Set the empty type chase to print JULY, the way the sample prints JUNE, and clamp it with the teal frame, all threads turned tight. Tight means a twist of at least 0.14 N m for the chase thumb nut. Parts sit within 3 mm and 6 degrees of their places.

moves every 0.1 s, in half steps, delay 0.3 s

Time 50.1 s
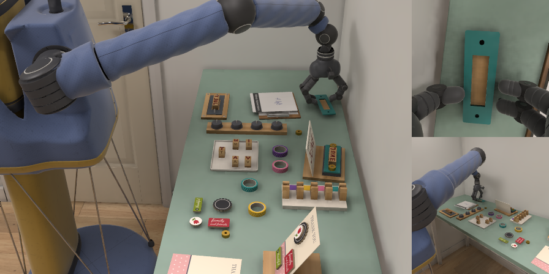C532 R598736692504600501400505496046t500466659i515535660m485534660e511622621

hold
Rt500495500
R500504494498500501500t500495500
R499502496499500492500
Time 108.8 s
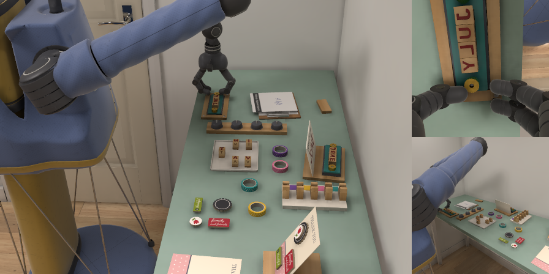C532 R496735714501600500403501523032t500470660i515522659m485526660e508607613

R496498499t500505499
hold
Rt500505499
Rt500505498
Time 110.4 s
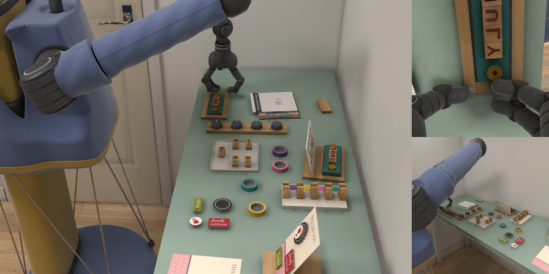C532 R499736717500600500403500523029t500473659i515523659m485526660e508608616

R508500479t500504498i500503501
R551502503t500506498
R558500524
R523500533t500501500i500501500
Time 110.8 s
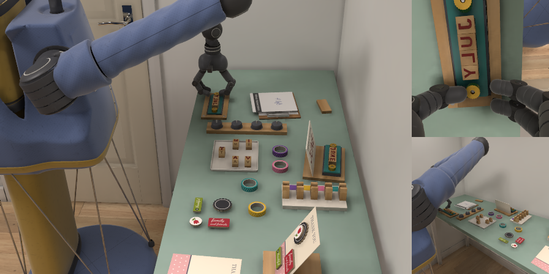C532 R495735711501600500403501523033t500469660i515523660m485526660e508607612

R515498535t500499500
R537500537i500493498e496506528
R510500520i500492498e497500516
R443500493i500489497e499496498
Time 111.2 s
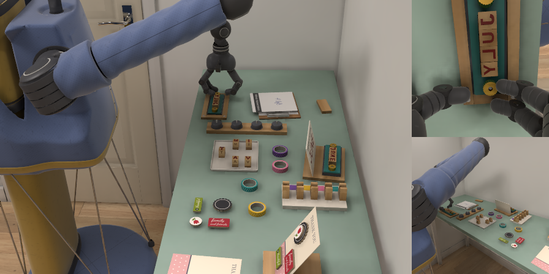C532 R503735714500600500403500523032t500474658i515532662m485526660e509609613

R417498476i500493498e503498484
R451494472i500498500e505498477
R487496473i500502501e505498475
R497500472t500503499i500503501
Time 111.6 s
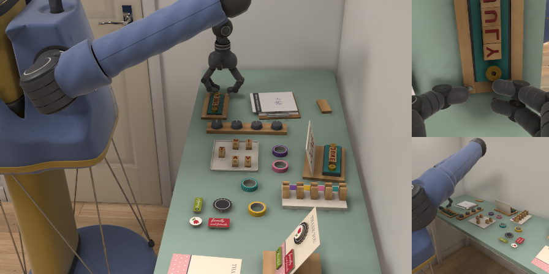C532 R499736717500600500403500523029t500473658i515524659m485526660e508608616

R496500480t500504499
R495500491
Rt500504499i500501500
hold
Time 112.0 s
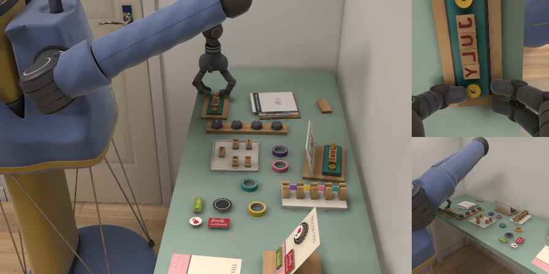C532 R496735712500600500403500523032t500471659i515524660m485526660e508607612

hold
R518500503t500504499
R549500509
R548498518t500502500
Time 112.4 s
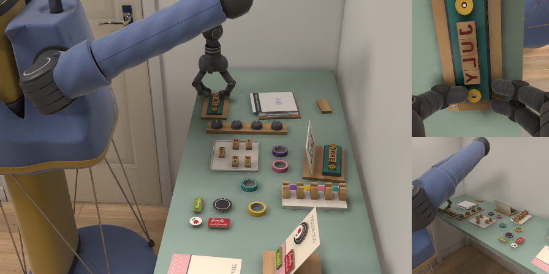C532 R496735711500600500403500523031t500472659i515525660m485526660e509607611

R517498528t500499501
R513498534t500498501i500495499
R537500537i500493498
R512500519i500492498e497500516
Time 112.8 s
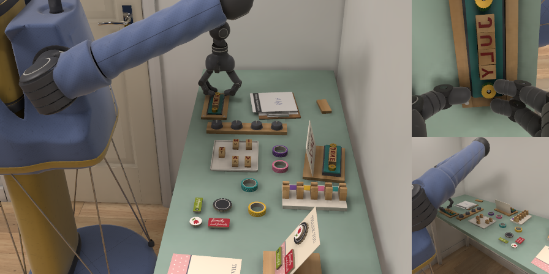C532 R503735713500600500403500523031t500475658i515531661m485526660e509608613

R443502493i500489497e499496498
R417498476e501496485
R449496470i500498500e503498478
R482496470i500502501
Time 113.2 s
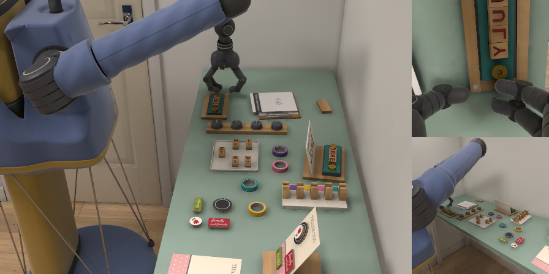C532 R506735718500600500403500524031t500473659i515528660m485526660e508609617

R485500465i500503501
R499500471t500504498
R529500486t500506498
R543500509t500505498
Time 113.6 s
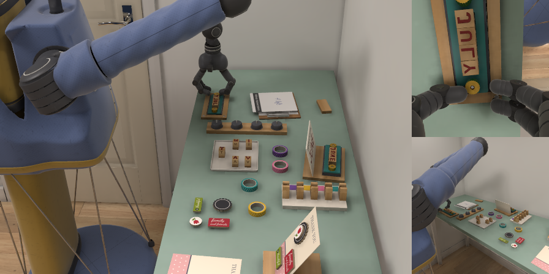C532 R496735712501600500403501523033t500469660i515523659m485526660e508607611

R533500531t500501500
R527498540t500499500
R537498537
R515498539e494502533
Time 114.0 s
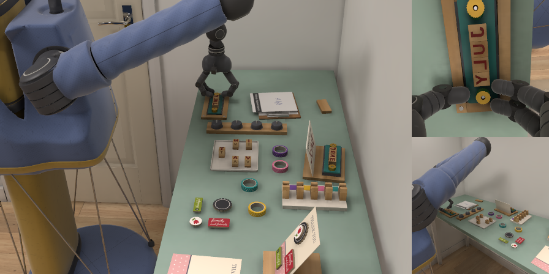C532 R500735710500600500403500523029t500474658i515525660m485526660e509608610

R466502544i500490498e491502543
R451502505e498500507
R480498437i500498499e512494439
R511494429
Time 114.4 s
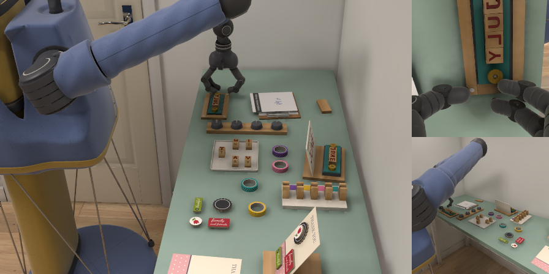C532 R504735719499600500403500524031t500473658i515528661m485526660e507609619

R519496479i500501500
R523500526
R537498538
R515498541i500495499
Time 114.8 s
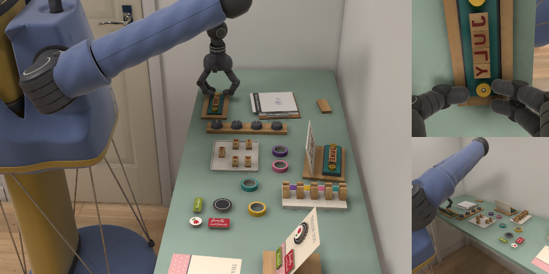C532 R501735712500600500403500523030t500473658i515524660m485526660e509608611

R467502546i500490498
R452502507
R481496439i500498500e510490444
R510494427e513488429
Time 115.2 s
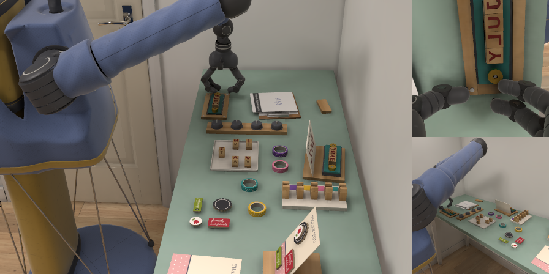C532 R504735719500600500403500523031t500473658i515528661m485526660e508610619

R518496477i500501500
R525500526i500501500
R538500540
R514500544i500495499
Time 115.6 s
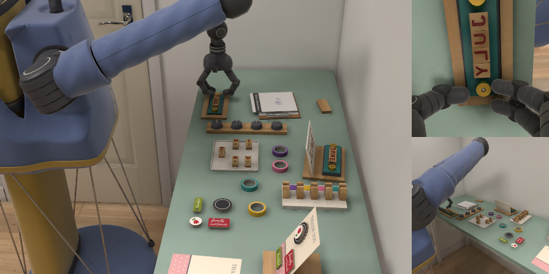C532 R501735712500600500403500523030t500473658i515525660m485526660e509608611

R466502544i500490498
R451500505
R479496440i500498500e509488443
R510494427
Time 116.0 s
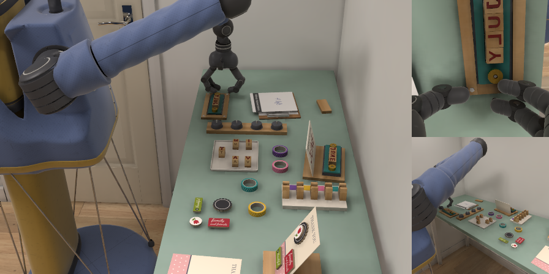C532 R505735718500600500403500523033t500473658i515531661m485526660e508609617

R519496479i500501500
R525498526
R537500538
R515500541
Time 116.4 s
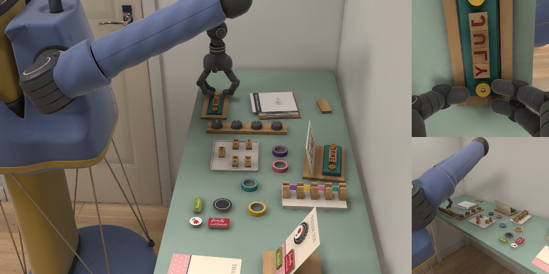C532 R501735712501600500403500523030t500473658i515525660m485526660e509608611

R467502546i500490498
R447500525501494497500
R467498483501486497500i500498500
R492496456500482500500
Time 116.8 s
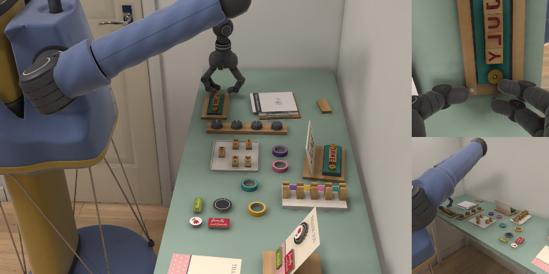C532 R504735719500600500403500523032t500473658i515529661m485526660e508610619

R502498453501482502500e506488458
R500498468501488502500i500501500
R500498485500494500500
hold
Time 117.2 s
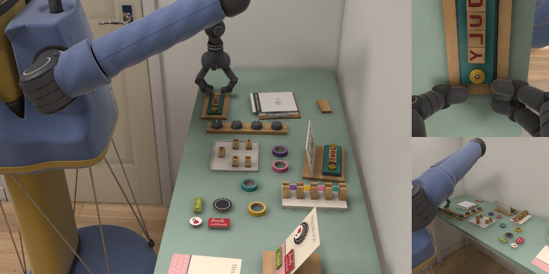C532 R499736716500600500401500514030t500473658i515525660m485526660e508607614

hold
hold
hold
hold
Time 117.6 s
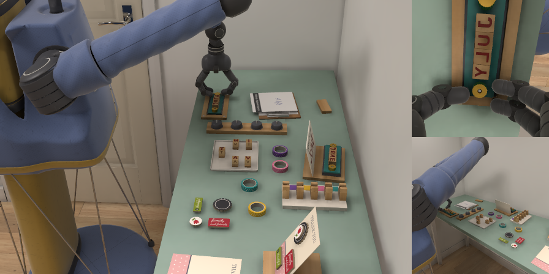C532 R499736713500600500400500509030t500473658i515526660m485526660e508607613

R499498498
hold
hold
hold
Rt500505500i500495500m500495500
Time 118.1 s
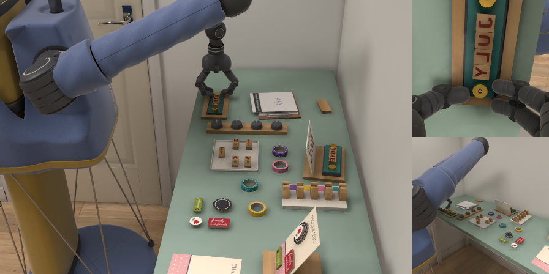C532 R499736713500600500400500509030t500473658i515526660m485526660e508607613

hold
Ri500495500m500495500
Rt500503500i500495500m500495500
Ri500495500m500495500
Rt500502500i500495500m500495500
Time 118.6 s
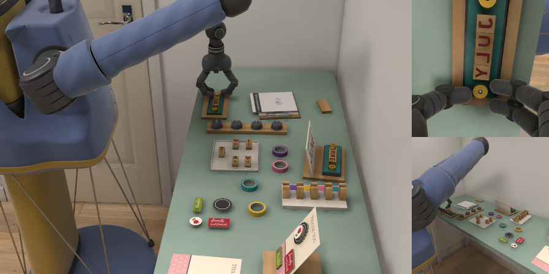C532 R499736713500600500400500509022t500477658i515522660m485522660e508607612

Rt500503500i500495500m500495500
Rt500499500i500495500m500495500
Rt500498500i500500499m500495500
R498500501m500495500
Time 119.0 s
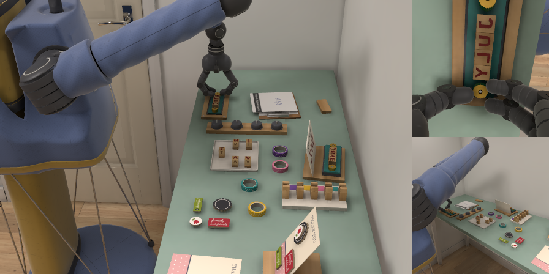C532 R499736713500600500400500509015t500479658i515517660m485516660e508607612

Ri500501499m500495500
Rt500502500m500498500
Rt500508497i500495498m500497497
Rt500513494i500490496m500493495
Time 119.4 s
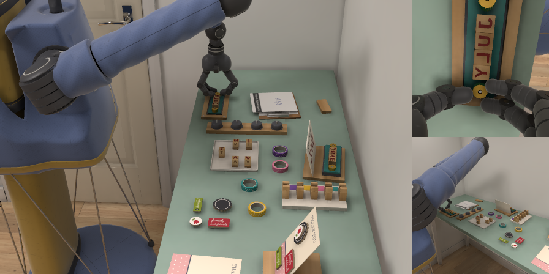C532 R499736712500600500400500509013t500478659i515516660m485510660e508607612

R498498501500504500500t500513493i500489495m500492495
R498498501500516500500t500512494i500488495
R498498501500530500500t500513493i500486494m500496498
R501498502500548500500i500486493
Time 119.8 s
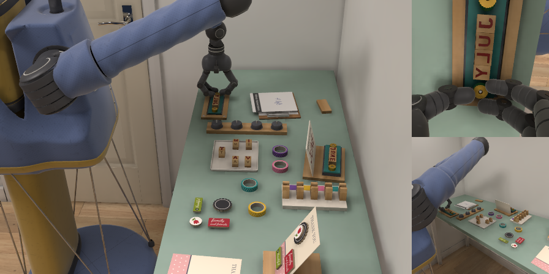C532 R499736712500600500400500510007t500481658i515516660m485506657e508607612

R501500502499562498500t500514492i500484492m500497499
R501500502499566498500e510524497
R501500502500560500500
R499500504500548500500
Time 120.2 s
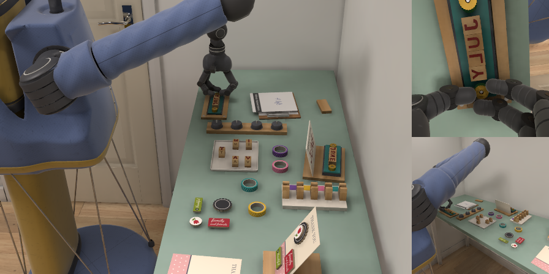C532 R500736712500600500409500541003t500483658i515517661m485500654e510611611

R500500506499536498500
R500500506499524498500
R500500506500516500500
hold
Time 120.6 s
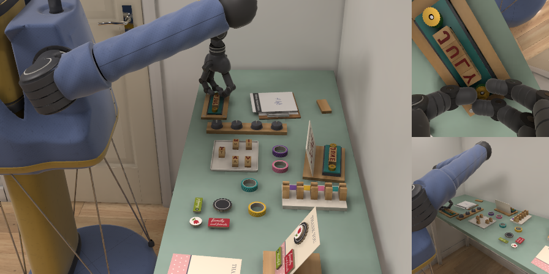C532 R500735711500600500428500570002t500484657i515517661m485499654e511614610

hold
Rt500509496i500488494
Rt500503499i500496499
R500502506501504497500t500499500i500501500m500501500
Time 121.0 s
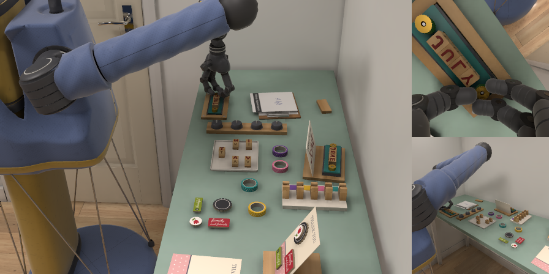C532 R500735711499600500433500574002t500484658i515517661m485499654e512615610

Rt500497500i500503500m500503500
Rt500496500i500504500m500504500
Rt500495500i500505500m500507501
Rt500486502i500514500m500521504
R501498502t500482502i500517500m500520504
Rt500490501i500510500m500519504
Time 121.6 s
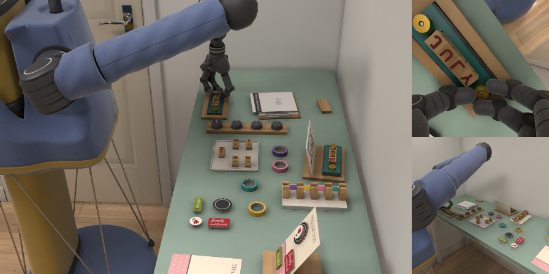C532 R500736712500600500433500575006t500481657i515517660m485502654e512615610

Rt500498500i500503499m500514502
R498496501m500509502
R498484501
R498468501i500499500e491472497
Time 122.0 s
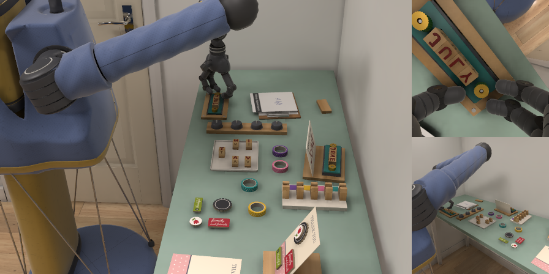C532 R500736712500600500434500575038t500466659i515532661m485521658e512615610

R498442501m500501500e473428500
R496420501e465414496
R498406501e470428491
R498408501e477446486
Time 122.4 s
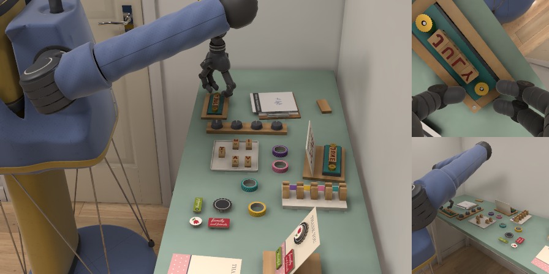C532 R500732712500600500434500575040t500468658i515531660m485530660e509607609

R501416502e479454488
R500430500e481460492
R498450501e480464496
R498468501e483470499
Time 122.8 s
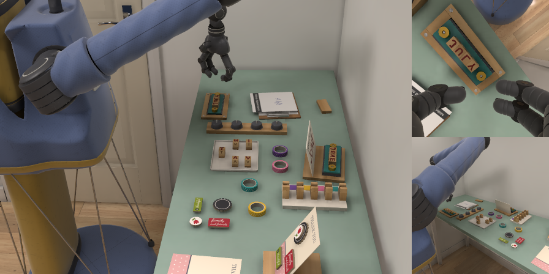C532 R500713712501600501434500575040t500468658i515531660m485530660e503593607

Re490484501
R499494503
hold
hold
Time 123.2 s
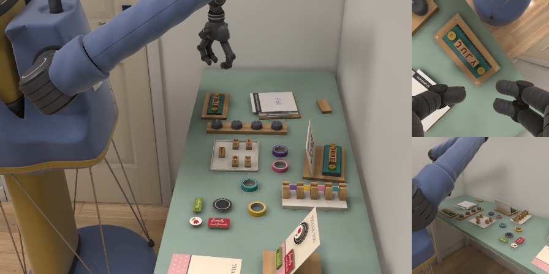C532 R500703712500600500434500575040t500468658i515531660m485530660e499587606

hold
hold
hold
hold
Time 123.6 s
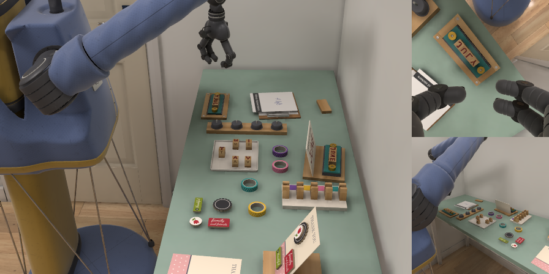C532 R500703712500600500434500575040t500468658i515531660m485530660e499587606

hold
hold
hold
hold
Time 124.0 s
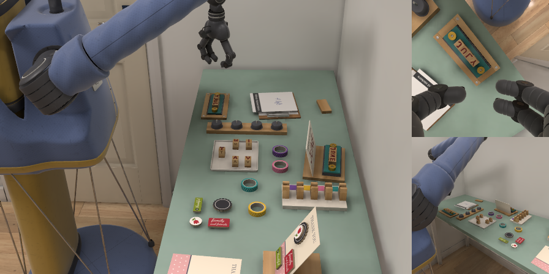C532 R500703712500600500434500575040t500468658i515531660m485530660e499587606

hold
hold
hold
hold
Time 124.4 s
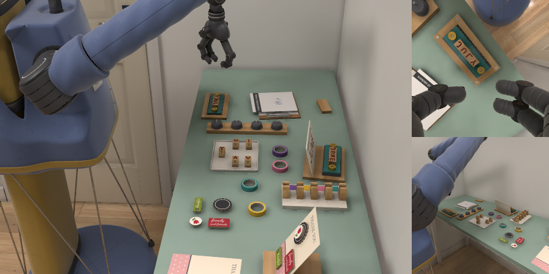C532 R500703712500600500434500575040t500468658i515531660m485530660e499587606

done
